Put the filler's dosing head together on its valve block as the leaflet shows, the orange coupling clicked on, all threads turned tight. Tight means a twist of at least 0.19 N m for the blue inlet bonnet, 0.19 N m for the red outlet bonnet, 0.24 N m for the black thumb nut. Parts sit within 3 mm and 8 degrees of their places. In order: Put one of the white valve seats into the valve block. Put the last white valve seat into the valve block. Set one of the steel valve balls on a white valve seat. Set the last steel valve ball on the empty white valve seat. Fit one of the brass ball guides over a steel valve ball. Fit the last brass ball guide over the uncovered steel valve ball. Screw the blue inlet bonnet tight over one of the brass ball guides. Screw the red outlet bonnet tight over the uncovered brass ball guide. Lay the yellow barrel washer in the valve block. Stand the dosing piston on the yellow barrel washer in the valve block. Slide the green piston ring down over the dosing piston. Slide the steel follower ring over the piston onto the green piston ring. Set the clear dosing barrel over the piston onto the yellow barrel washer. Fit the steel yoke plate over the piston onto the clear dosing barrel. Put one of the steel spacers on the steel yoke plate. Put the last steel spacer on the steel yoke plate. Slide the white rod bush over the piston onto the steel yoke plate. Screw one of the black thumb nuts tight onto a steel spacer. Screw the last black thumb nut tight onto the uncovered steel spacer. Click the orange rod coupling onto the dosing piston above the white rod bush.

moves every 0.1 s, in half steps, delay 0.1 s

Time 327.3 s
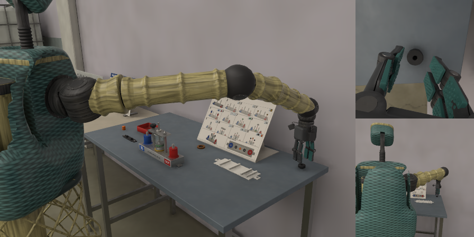C517 R637651571500600500596500528047e539545508

R494502499
R493510500
R493520503
R493532503
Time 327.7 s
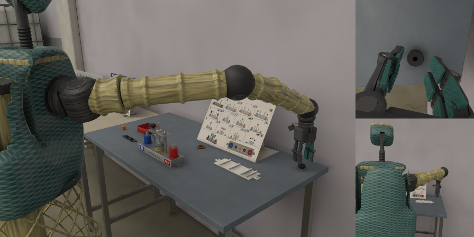C517 R636653571500600500596500528047e539546508

R493534503
R493526500
R494514499
R494506499
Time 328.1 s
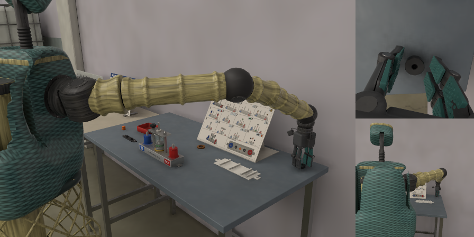C517 R636659572500600500596500528047e540549512

hold
hold
R494498499500500500477
hold
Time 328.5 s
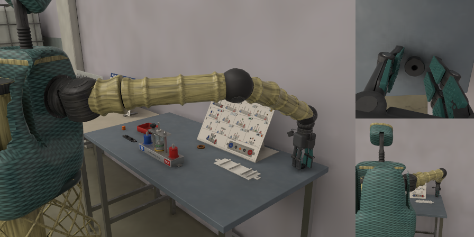C517 R636660572500600500596500528040e540550512

hold
hold
hold
R493496500500500500494
hold
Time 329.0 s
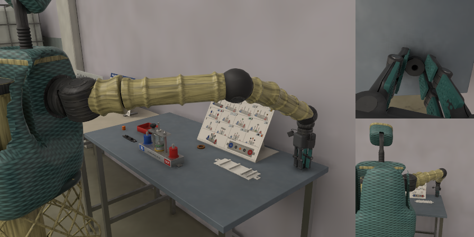C517 R636660572500600500596500528028e540550512

hold
hold
R494486499
R493472500
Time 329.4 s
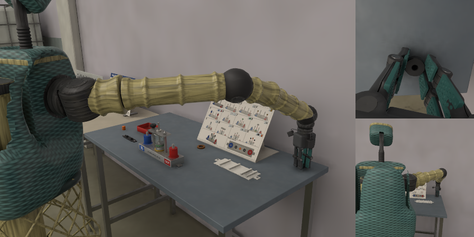C517 R636659572500600501596500528028e540550512

R485456502498496499500
R473446502497492501500
R458432507499488502500e499498478
R445420514499482502500e496494465
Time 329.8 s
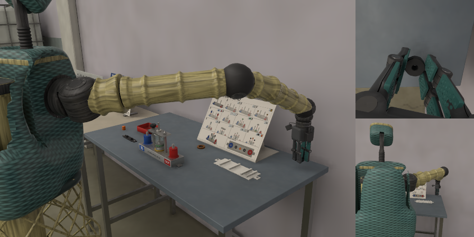C517 R632648573501600501594499533028e539543504

R435416515499478502500
R429416518499476502500
R424416522498474503500
R419422521498472503500
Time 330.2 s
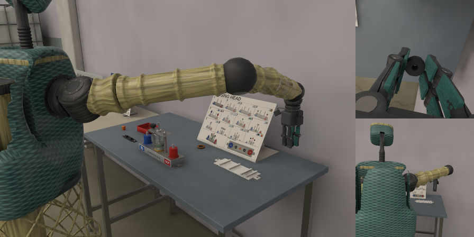C517 R619629576501600501587498549028e536537491

R413436525498468503500e494506468
R406450525498466503500e495518466
R402468527498464503500
R401482529500464504500
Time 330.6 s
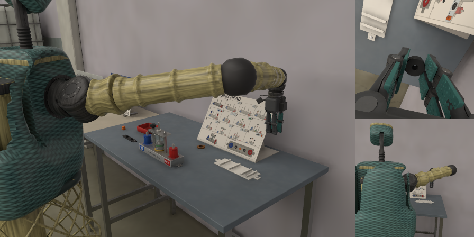C517 R602617580502600500575499566028e534537483

R402494527500464504500
R402498527498462503500
R404500528499462502500
R405502527501462503500
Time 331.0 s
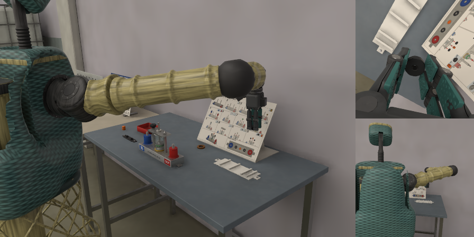C517 R581615586501600500554500584028e533538478

R405500527501462503500e498518485
R405498527501464503500e499516490
R406500525501464503500e500512496
R408500524501462503500e500504500
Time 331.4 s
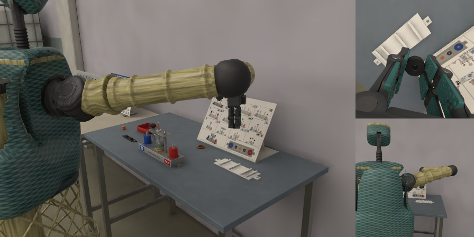C517 R560614592501600500529500596028e533539476

R410500525501462503500e501500503
R411500524501464503500e502496508
R412500522501464503500e502488515
R412498522501464503500e504486521
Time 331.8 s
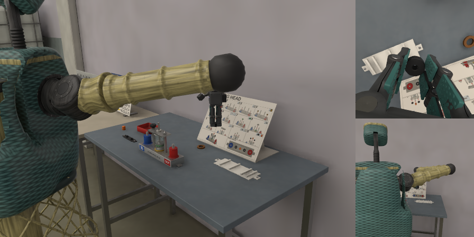C517 R537613598501600500498500600028e533536479

R408498524501464503500e504480528
R404494528499462502500e504472535
R401492529499462502500
R398492530500464500500
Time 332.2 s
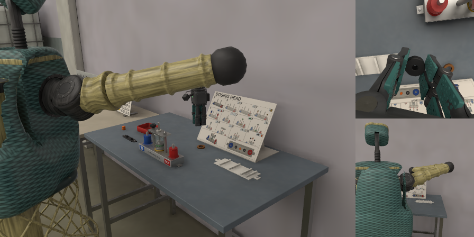C517 R517612603500600500471500596028e534530487

R401492529500464500500
R402492527501464503500
R407494526501464503500e500468558
R410496525501464503500e500470563
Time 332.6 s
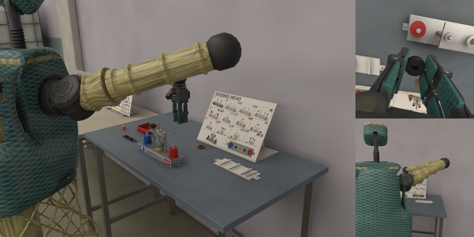C517 R498611608501600500449500586028e534523495

R417500525501468503500e498472562
R428506522500474500500e498480557
R450524514500482500500e500490547
R470538507502488501500e501500533
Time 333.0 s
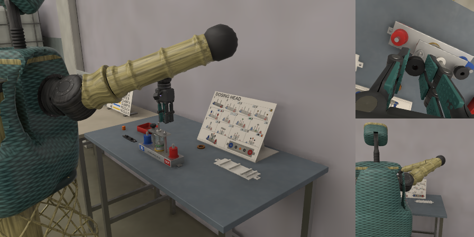C517 R481613612501600500430501572028e533517511

R488536504e502508520
R496524502
R500512500
R500504500500500500500
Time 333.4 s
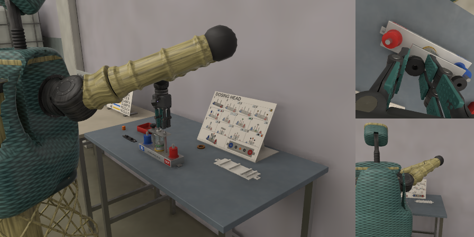C517 R479619613500600500429500570028e533518514

hold
hold
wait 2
R502498501
R506500501
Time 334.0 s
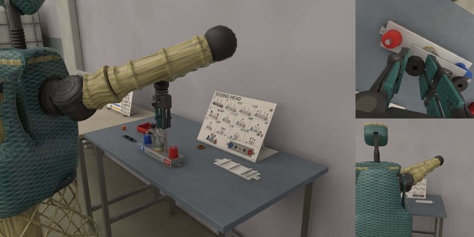C517 R479619613500600500429500570028e533518514

hold
hold
hold
R499502502
R501506503
